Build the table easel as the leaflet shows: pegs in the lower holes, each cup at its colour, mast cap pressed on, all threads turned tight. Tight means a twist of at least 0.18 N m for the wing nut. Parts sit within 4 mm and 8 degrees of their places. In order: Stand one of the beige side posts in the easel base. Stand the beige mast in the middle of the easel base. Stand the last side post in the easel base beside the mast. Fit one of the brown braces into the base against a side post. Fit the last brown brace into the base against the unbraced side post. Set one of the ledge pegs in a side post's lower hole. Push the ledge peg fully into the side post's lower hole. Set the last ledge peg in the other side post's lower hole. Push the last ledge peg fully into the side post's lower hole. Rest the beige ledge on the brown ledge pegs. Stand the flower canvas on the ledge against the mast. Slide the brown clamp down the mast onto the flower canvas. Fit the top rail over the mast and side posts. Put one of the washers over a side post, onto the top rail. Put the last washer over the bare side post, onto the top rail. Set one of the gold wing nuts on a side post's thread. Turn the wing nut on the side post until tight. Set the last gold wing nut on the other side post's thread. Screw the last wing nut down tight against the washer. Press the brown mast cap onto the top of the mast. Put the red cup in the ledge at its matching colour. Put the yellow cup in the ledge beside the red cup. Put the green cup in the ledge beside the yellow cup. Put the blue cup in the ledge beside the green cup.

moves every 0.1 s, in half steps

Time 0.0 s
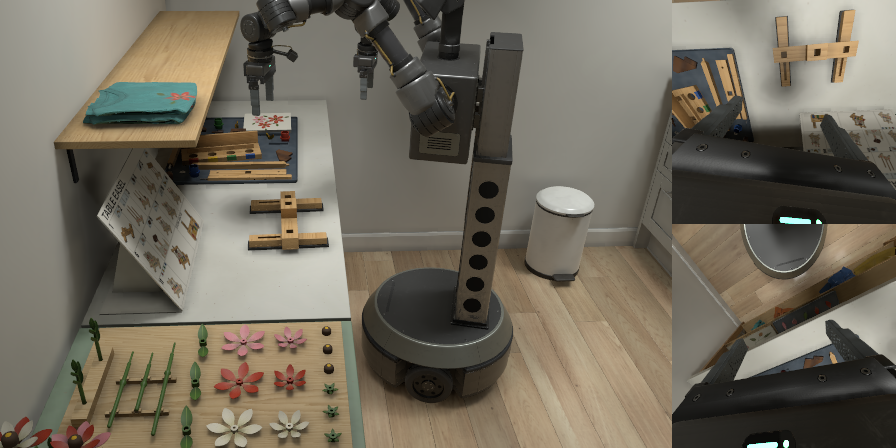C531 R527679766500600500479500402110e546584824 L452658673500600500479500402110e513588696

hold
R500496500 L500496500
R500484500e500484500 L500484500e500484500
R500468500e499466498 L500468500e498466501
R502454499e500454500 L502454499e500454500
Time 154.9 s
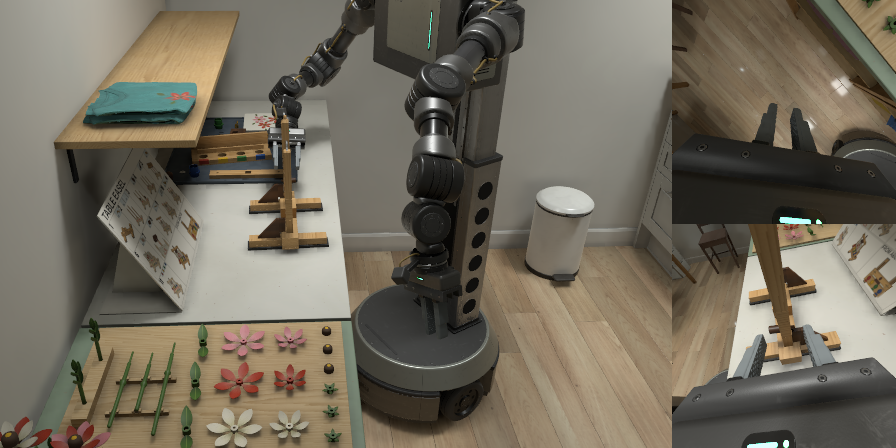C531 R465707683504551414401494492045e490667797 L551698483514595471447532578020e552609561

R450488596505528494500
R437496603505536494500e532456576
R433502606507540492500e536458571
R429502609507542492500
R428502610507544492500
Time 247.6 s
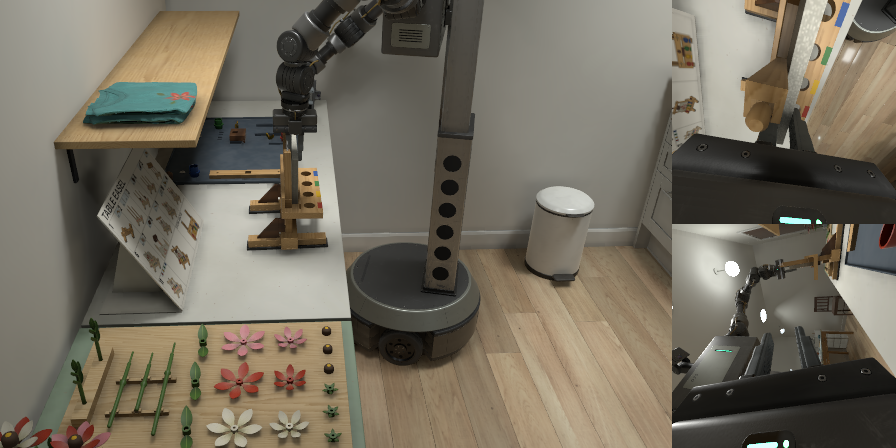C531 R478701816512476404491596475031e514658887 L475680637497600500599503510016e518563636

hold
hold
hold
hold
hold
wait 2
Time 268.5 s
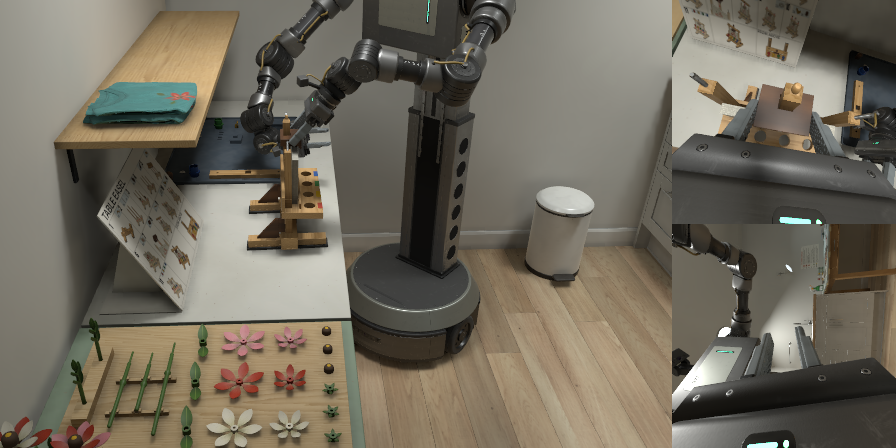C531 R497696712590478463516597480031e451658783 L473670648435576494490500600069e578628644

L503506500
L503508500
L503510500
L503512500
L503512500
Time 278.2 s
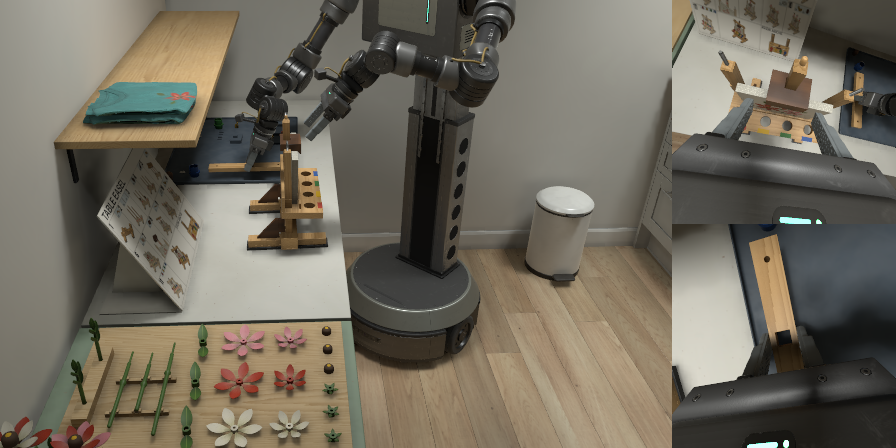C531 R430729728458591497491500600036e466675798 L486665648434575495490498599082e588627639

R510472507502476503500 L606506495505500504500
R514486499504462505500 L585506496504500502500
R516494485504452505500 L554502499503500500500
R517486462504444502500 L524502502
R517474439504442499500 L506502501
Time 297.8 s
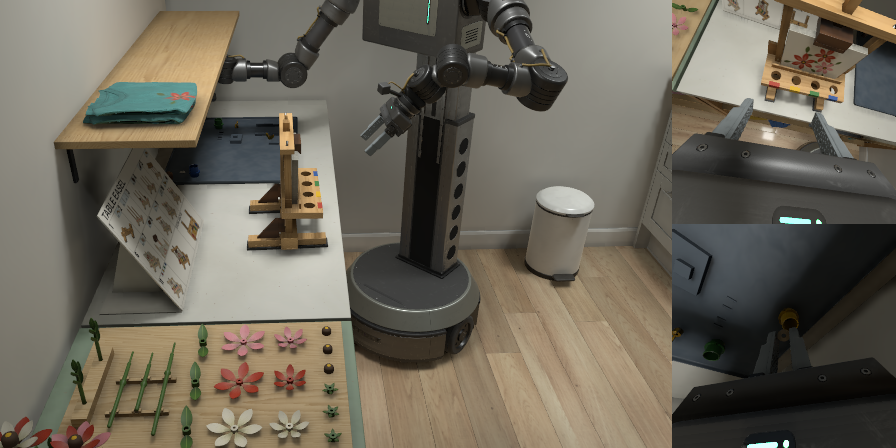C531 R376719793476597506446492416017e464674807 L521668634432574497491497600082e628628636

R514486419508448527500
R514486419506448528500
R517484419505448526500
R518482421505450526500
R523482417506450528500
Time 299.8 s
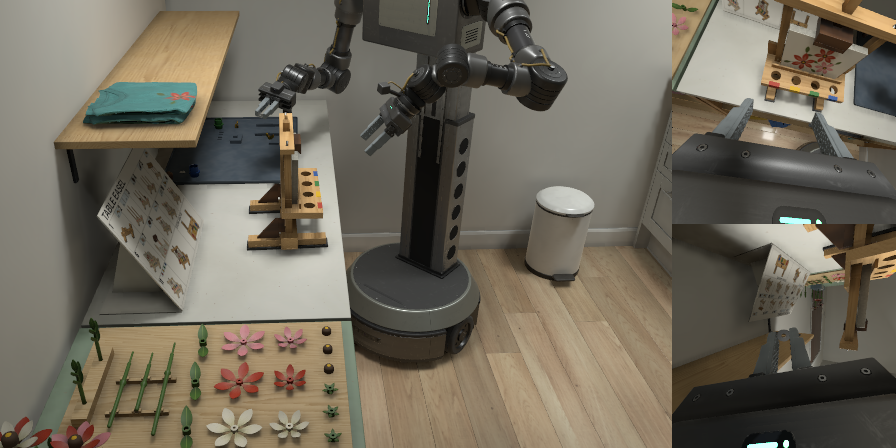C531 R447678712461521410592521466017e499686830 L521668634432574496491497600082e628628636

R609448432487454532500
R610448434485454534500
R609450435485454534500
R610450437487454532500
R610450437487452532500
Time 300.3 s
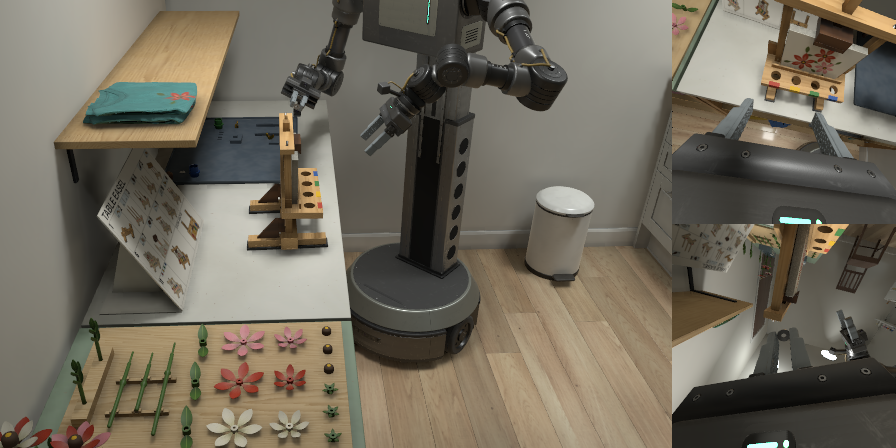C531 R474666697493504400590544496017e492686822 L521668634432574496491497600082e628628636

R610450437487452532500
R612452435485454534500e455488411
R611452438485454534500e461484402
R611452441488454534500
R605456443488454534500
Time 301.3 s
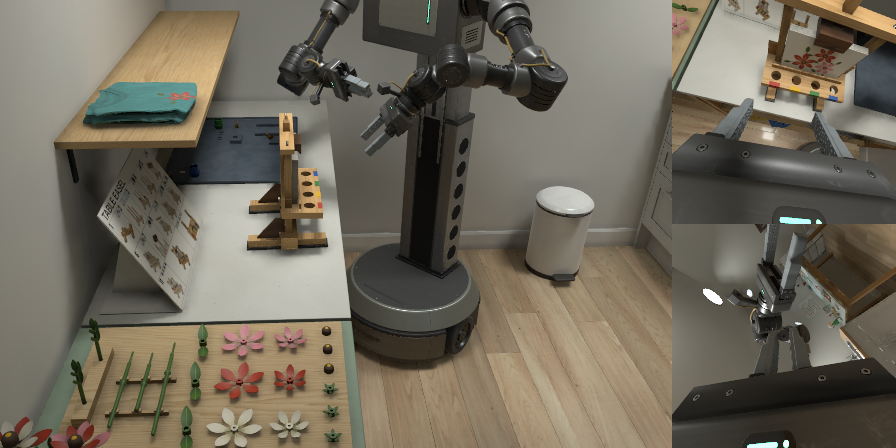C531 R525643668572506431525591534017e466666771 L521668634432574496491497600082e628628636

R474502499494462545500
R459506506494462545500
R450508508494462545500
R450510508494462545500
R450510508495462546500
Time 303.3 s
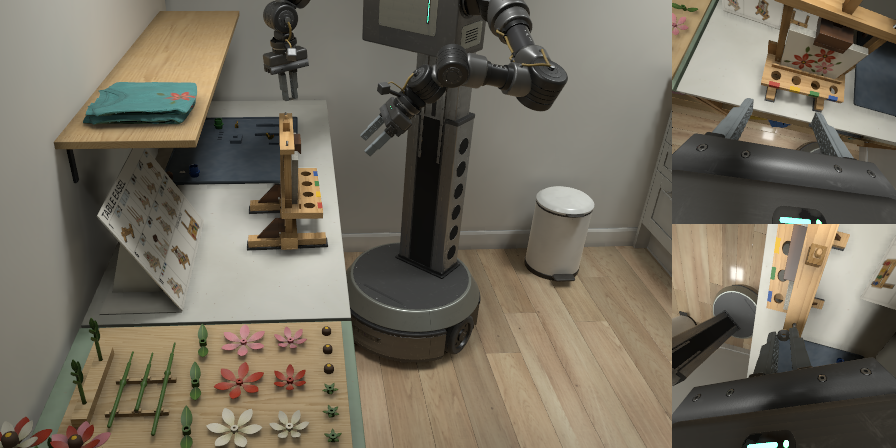C531 R470652673506600500416505447017e466567735 L521668634432574496491497600082e628628636

R478516501498488517500
R493516500e498514497
R498510501
R500504500500500500500
hold
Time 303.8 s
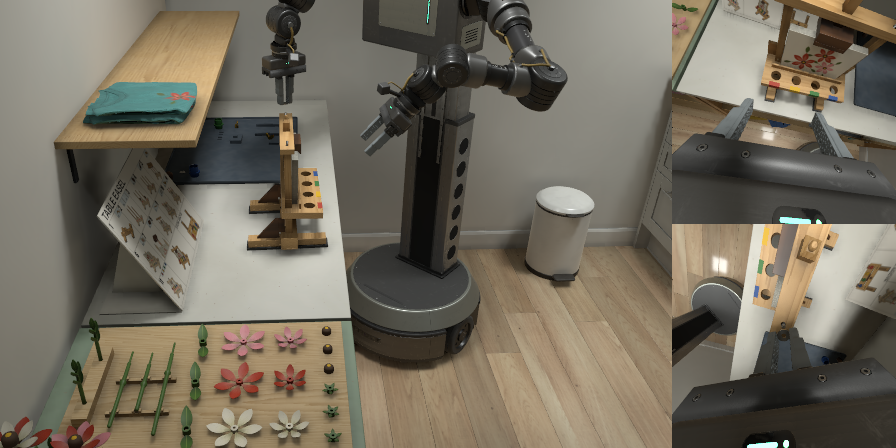C531 R467655673499600499418499442017e466568734 L521668634432574496491497600082e628628636

hold
hold
hold
L498500501
hold
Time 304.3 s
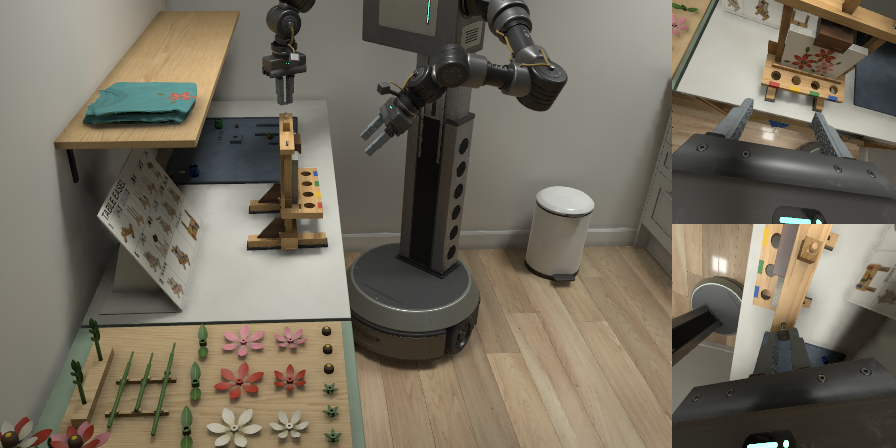C531 R467655673499600499419499442017e466568734 L521668634432574496491497600082e628628636

hold
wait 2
R500504500
R498508501
R498510501
R500510500
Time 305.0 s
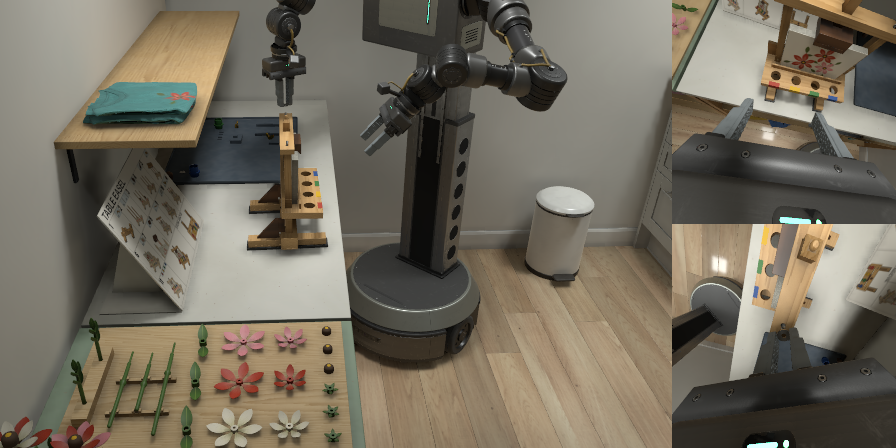C531 R467657673499600499418499442017e466569734 L521668634432574496491497600082e628628636

R500512500
R501512502501498502500
R501512502
R500512500
R500512500
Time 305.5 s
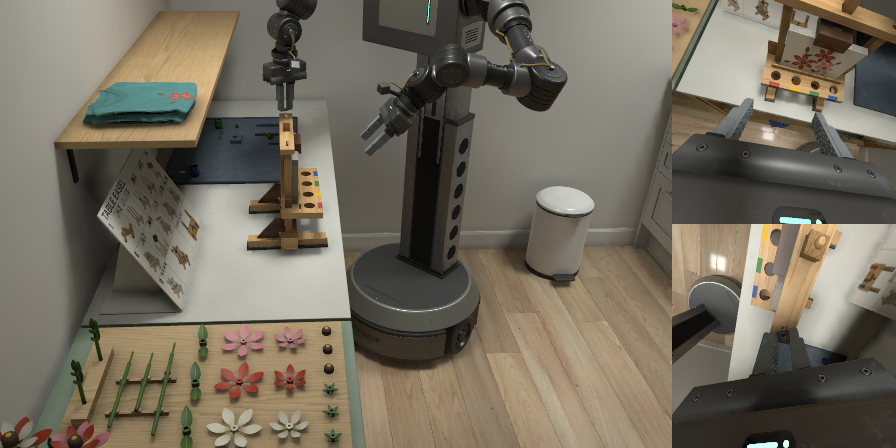C531 R467660673498600500419498441017e466571733 L521668634432574496491497600082e628628636

R500510500
R500510500502500499500
R500510500
R500510500
R500510500
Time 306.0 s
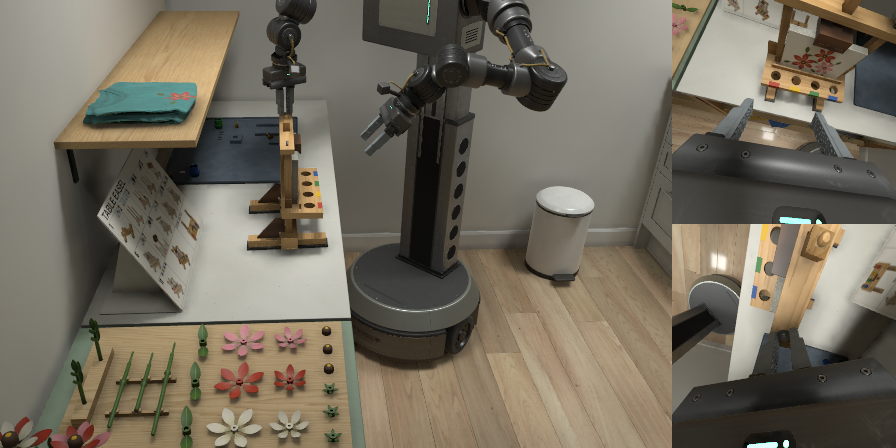C531 R467663673499600501419499441017e466573732 L521668634432574496491497600082e628628636

R500508500
R500508500
R500508500
R501510502
R501510502
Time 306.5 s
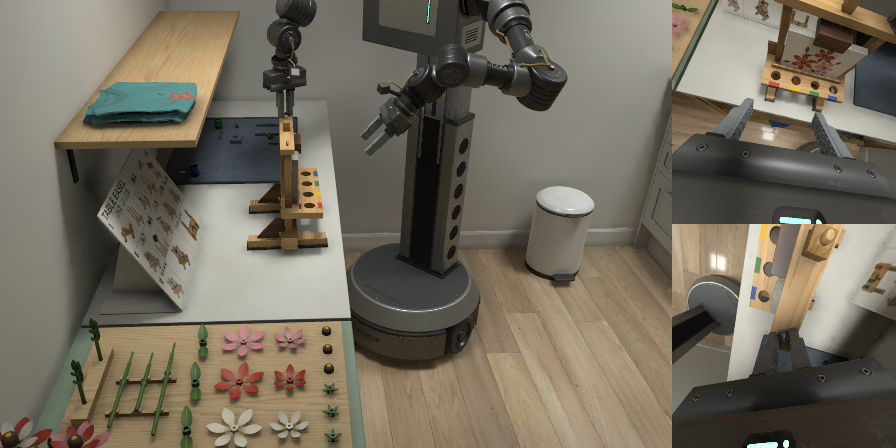C531 R467664673498600500419499441017e466574732 L521668634432574496491497600082e628628636

R500500500
R498500501
hold
hold
hold
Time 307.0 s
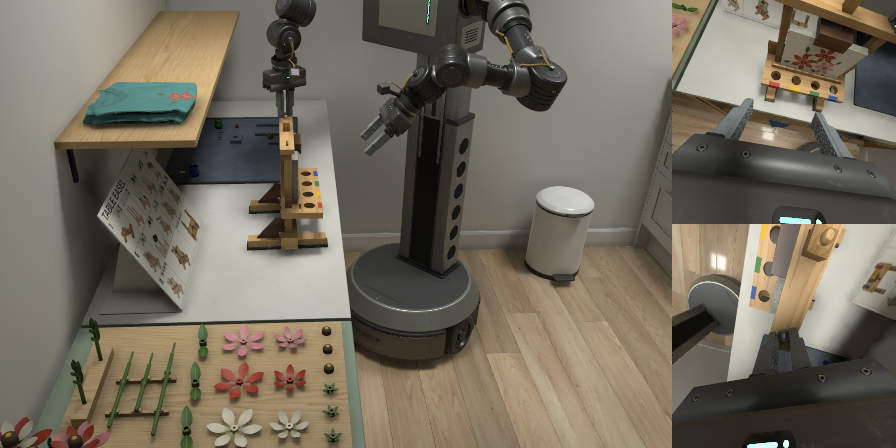C531 R467664673498600501419499441017e466574732 L521668634432574496491497600082e628628636

hold
R500500500
R500500500500500500513
hold
hold
hold
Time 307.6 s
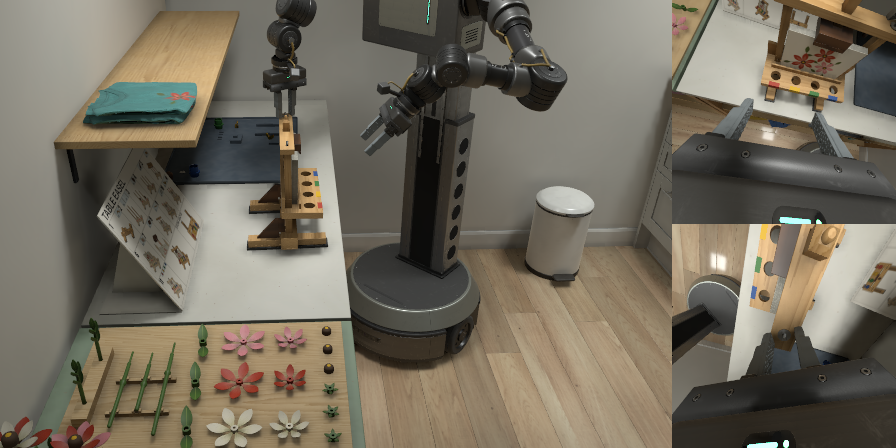C531 R467664673498600501419499441029e466574732 L521668634432574496491497600082e628628636

R500498500
R500492500
R500480500
R501460502
R504446502500500497500
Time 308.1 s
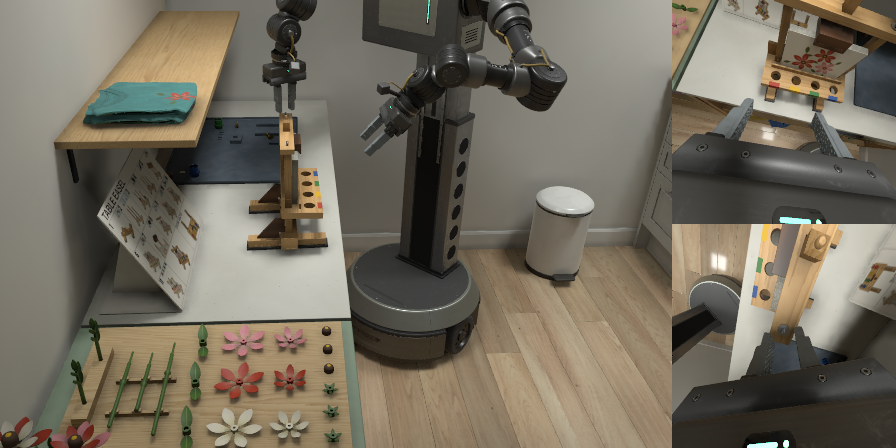C531 R467658673499600501419499441030e466571733 L521668634432574496491497600082e628628636

R507444502499500496500
R507454502499498496500
R504476502
hold
hold
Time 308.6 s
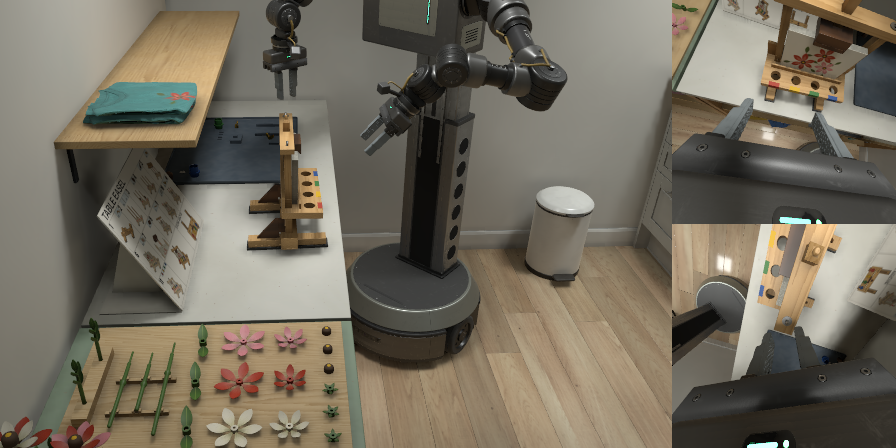C531 R469651674501600500420501441030e467566734 L521668634432574496491497600082e628628636

hold
hold
B500500503
B500500512
B500500524
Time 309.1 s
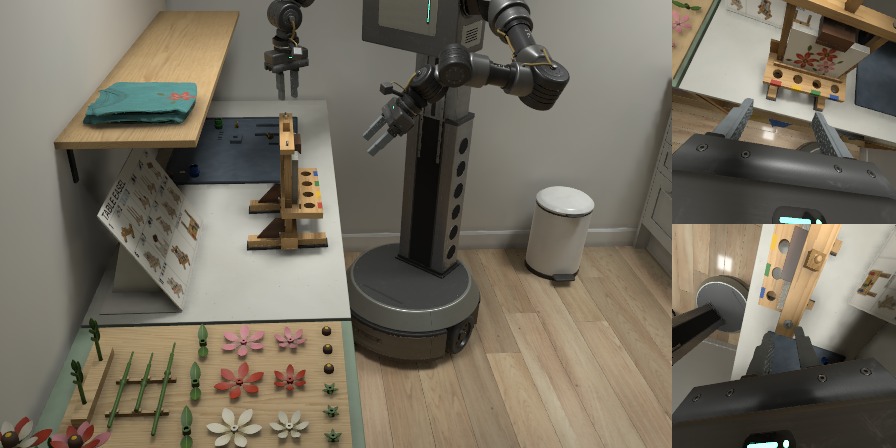C531 R471651671501600500421501439030e467566733 L524668633433574495489497599082e630628637

R503498498 L504500499 B500500535
L506500498 B500500546
B500500555
R503500500 B500500564
R503500500 L503500500 B500500570
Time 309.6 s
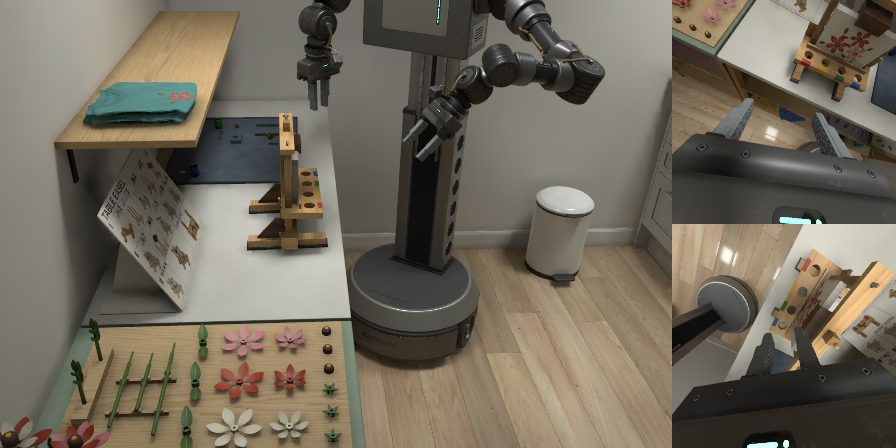C531 R495651652501600501435501424030e478566714 L555668625435574482469497595082e655628649

B500500574
B500500576
L501498502 B500500577
B500500577
B500500574
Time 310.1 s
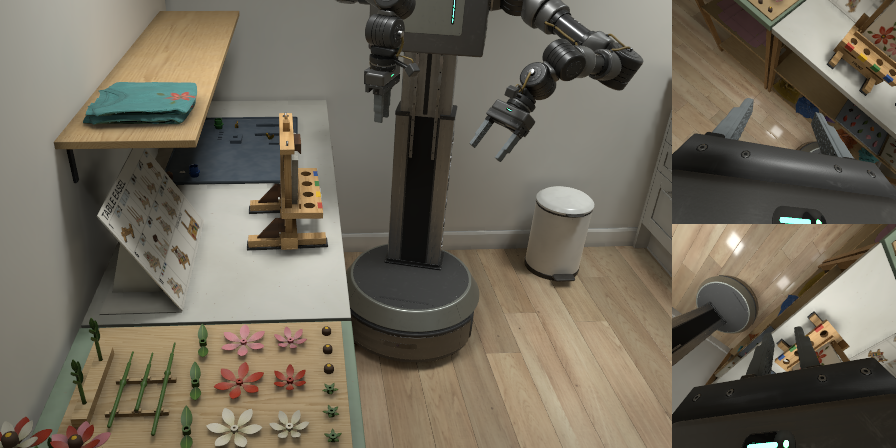C531 R535651634501600501459501409030e501566688 L601668625443574464443497582082e690628677

B500500569
B500500564
B500500556
B500500547
L497500500 B500500536
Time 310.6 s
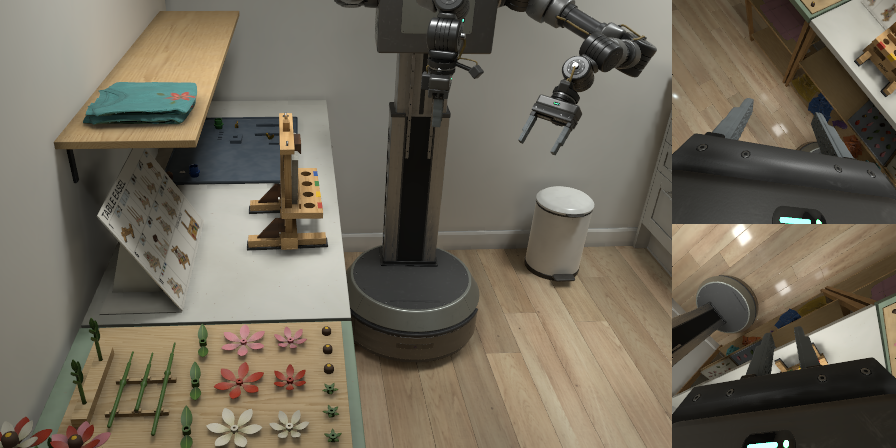C531 R568651628500600501479501402030e524566673 L633668634452574452427496568082e710628705

R494500499 L494500499 B500500525
B500500513
R493500500 L494500499 B504500504
L496498498 B516500499
B531500499
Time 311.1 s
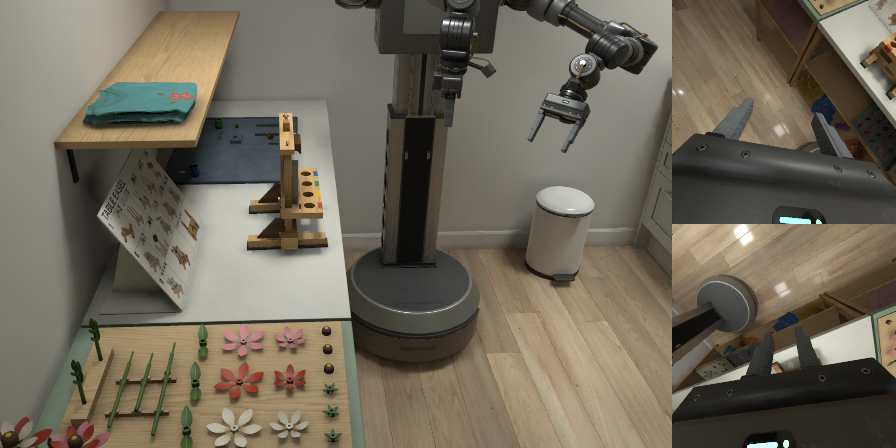C531 R572650626500600500483500401030e529566668 L638667633454573450425497566082e713628709

B542500499
B545500499
B542500499
B530500500
R498492511 B513500500
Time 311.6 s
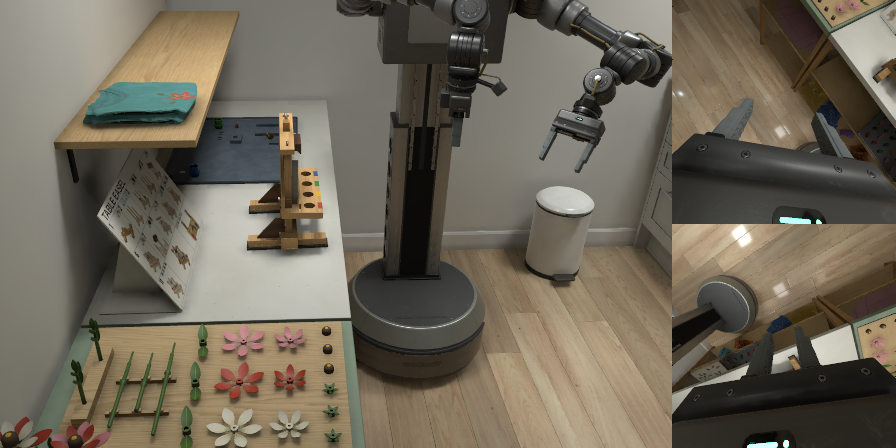C531 R573652602500600502483502402030e530566647 L639670609453574452425496566082e714628687

B502500493
L498490524 B499500480
R494492522 L496492518 B499500465
B499500452
R492510486502502499500 L491508484 B500500440
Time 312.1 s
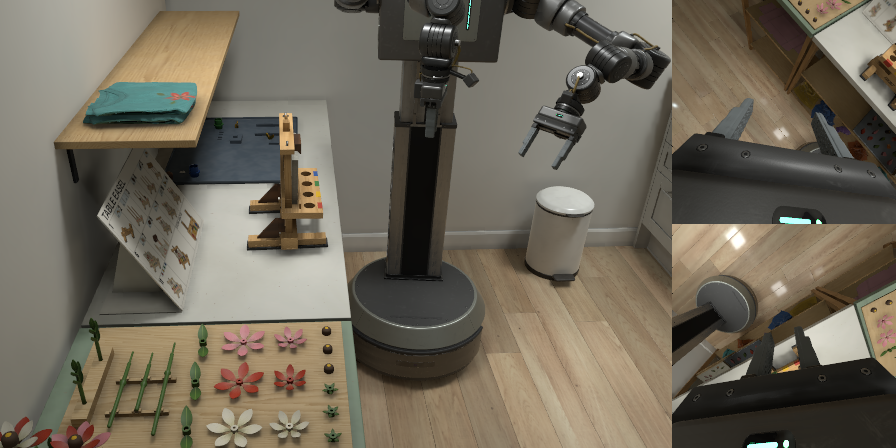C531 R555650608500600500471500404030e520565652 L622667607448573456433497574082e707628675

B501500432
B501500428
B500500428
R500490513 L500490513 B500500431
R499494508 B500500439
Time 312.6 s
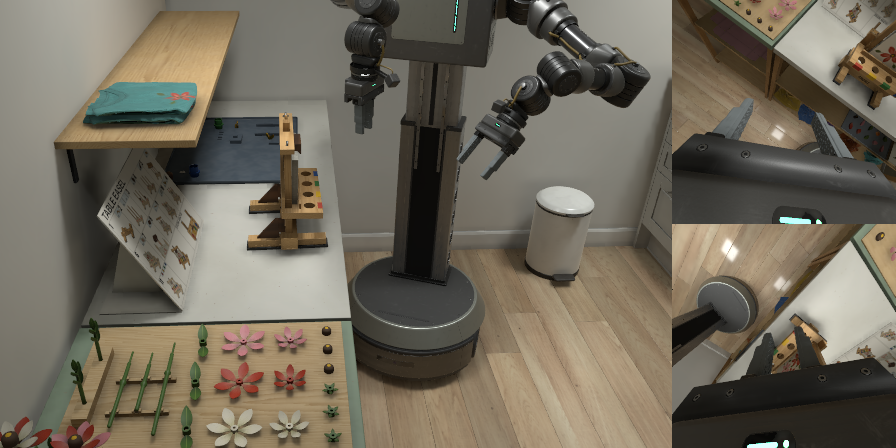C531 R516650617501600500447501415030e494566670 L580668600439574472455497589082e681628643

B500500447
B500500459
R505502496 L505502496 B500500474
R506498501 B500500488
R507496502 L508496504
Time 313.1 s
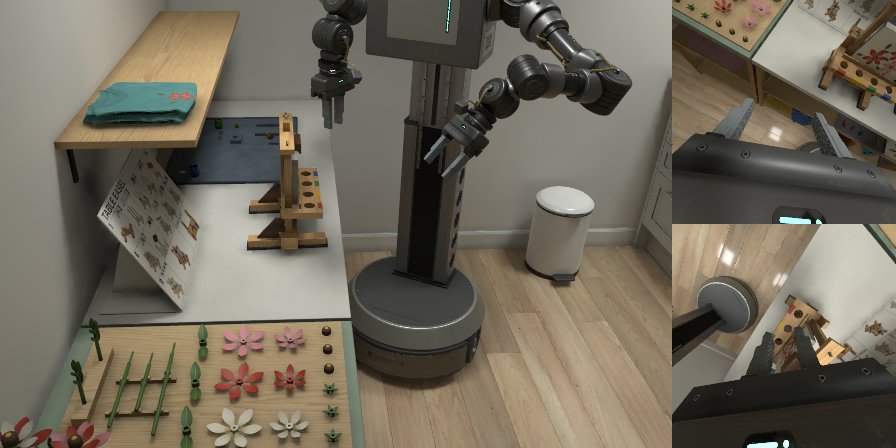C531 R501651624501600501438501422030e483566682 L562668600436574479465497594082e665628630

hold
hold
hold
hold
hold
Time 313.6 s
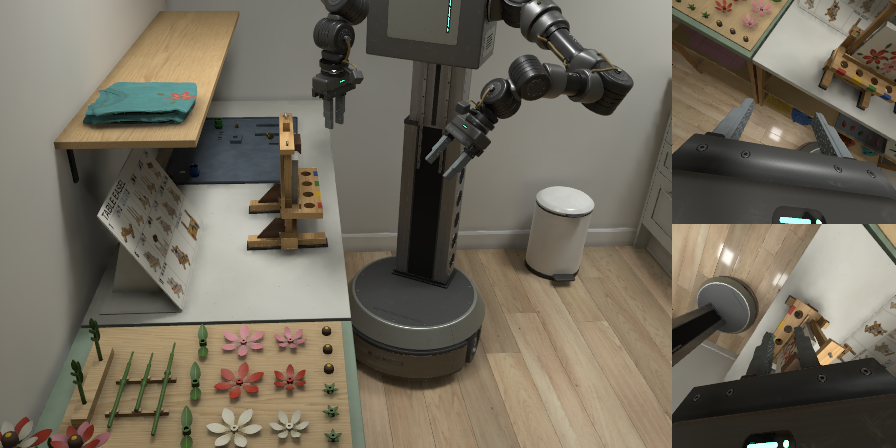C531 R502651624501600501438501422030e484566682 L563669599436574479465497594082e666628631

hold
hold
L500500500
hold
R500500500500502497500
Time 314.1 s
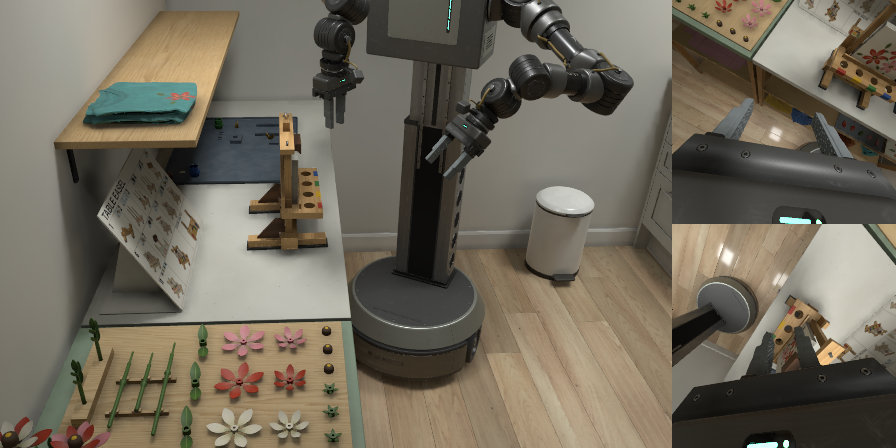C531 R502651624501600501438501422030e484566682 L563668600436574479465497594082e666628631

R502496503502504493500
R506492505505510486500
R510488507509518476500
R516486508511524464500
R519482508513528458500
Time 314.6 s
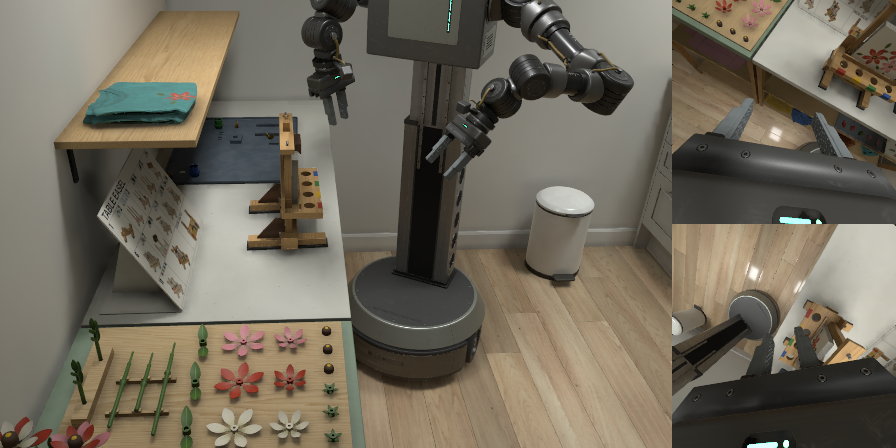C531 R505648625522597505429520432030e479568683 L563668600436574479465497594082e666628631

R519478508515530454500
R520476510517532452500
R519474508517532452500
R520472507515532451500
R519472505515532451500
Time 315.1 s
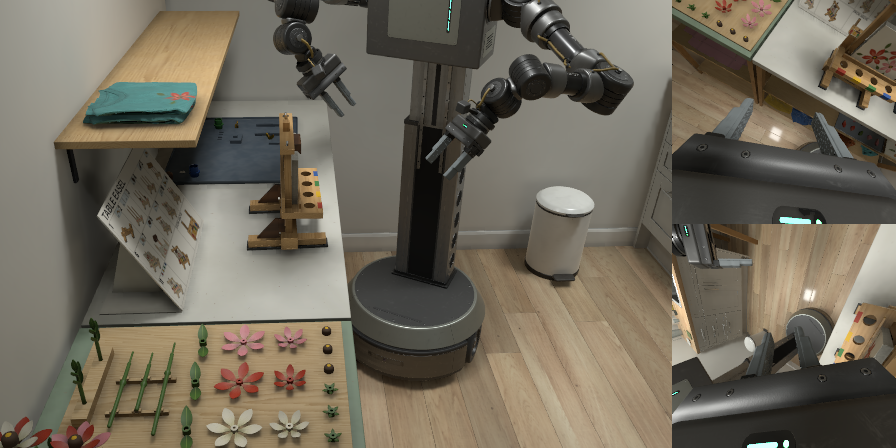C531 R510642627559580506429556456030e465578687 L563668600436574479465497594082e666628631

R518472507517532452500
R516472505517532452500
R518472504517532452500
R515470504515532451500
R514470502514532452500
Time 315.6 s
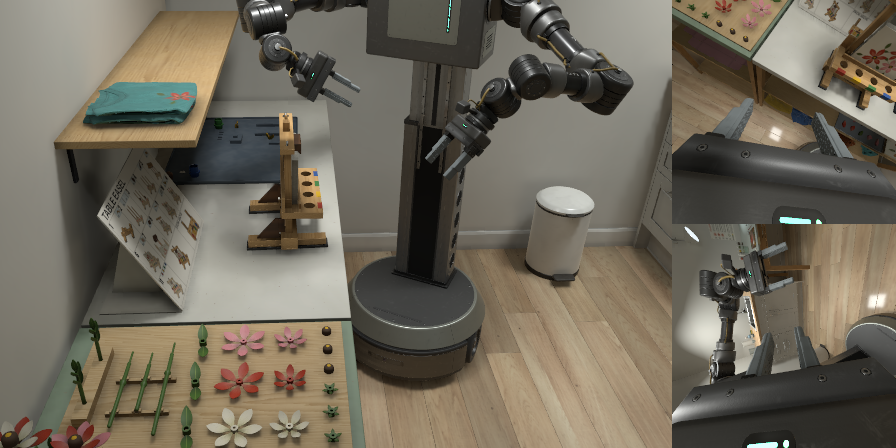C531 R515634628590544492455589487030e448599698 L563668600436574479465497594082e666628631

R511470502515532451500
R511470502517532452500
R511470502515532454500
R511470502514532452500
R510470500515532451500
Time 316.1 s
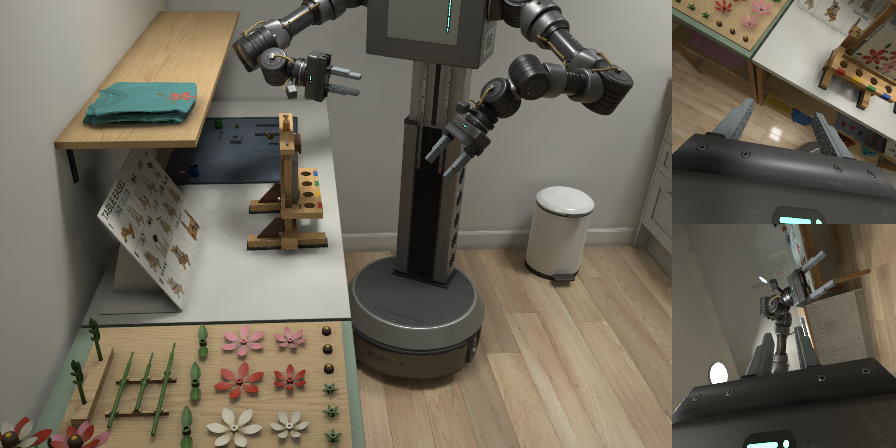C531 R517626628594506468496600508030e443629713 L563668600436574479465497594082e666628631

R509470498515532451500
R507470500515532451500
R507472500514532452500
R507472500514532452500
R506472501515532451500
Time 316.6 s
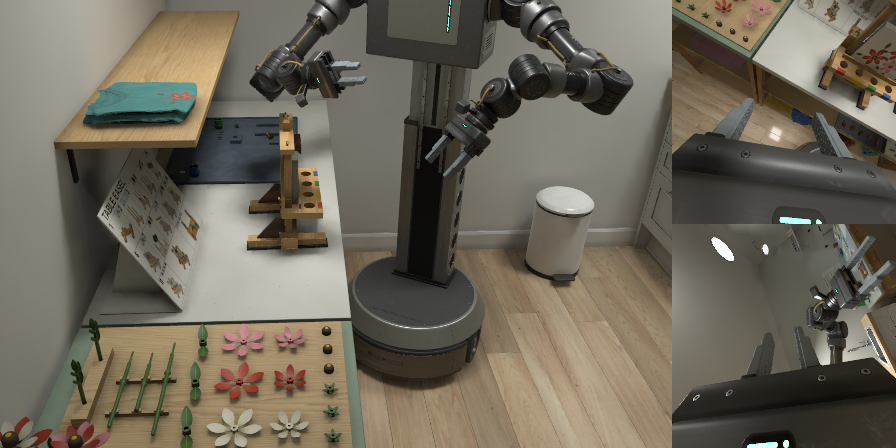C531 R518618628577475441542590516030e452656727 L563668600436574479465497594082e666628631

R504474502515532451500
R501476502517532452500
R494482505515532454500
R483492511515532456500
R466506521516532458500
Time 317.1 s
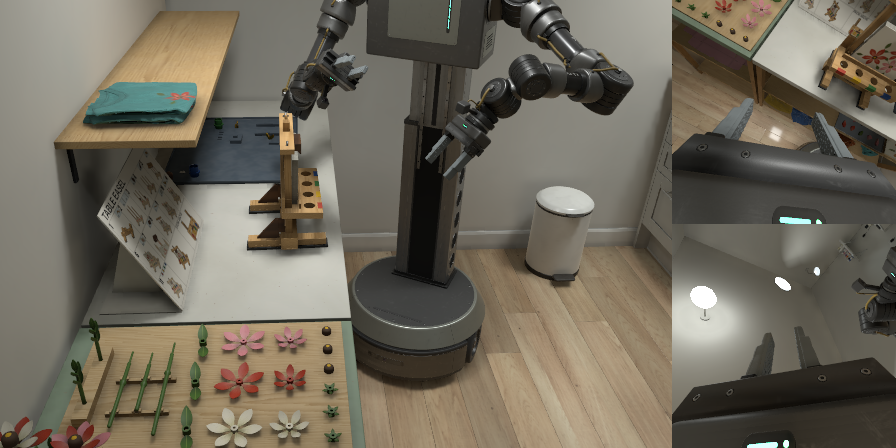C531 R515614630541460418578562509030e473676737 L563668600436574479465497594082e666628631

R447520530515532461500
R429536539515532461500
R412550549516532465500
R404558555517532467500
R398564557517532467500
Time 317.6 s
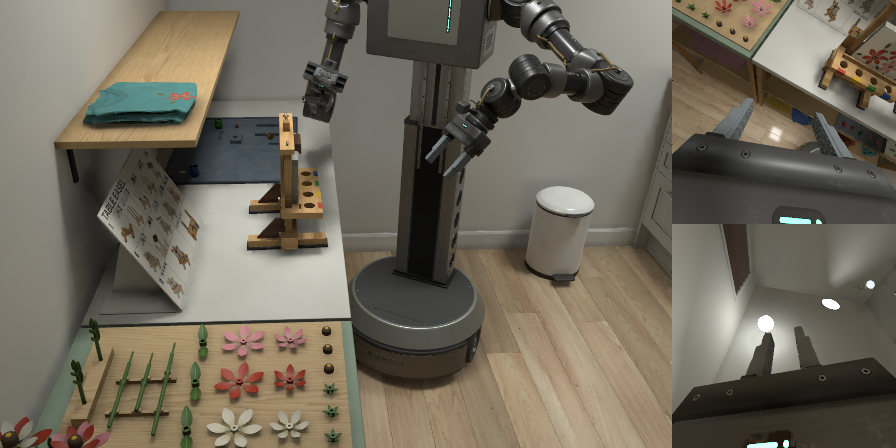C531 R494626642503466406594532491030e488686756 L563668600436574479465497594082e666628631

R395568560517532467500
R395568560516532468500
R398568560517532467500
R398568560517532467500
R396570561519534468500
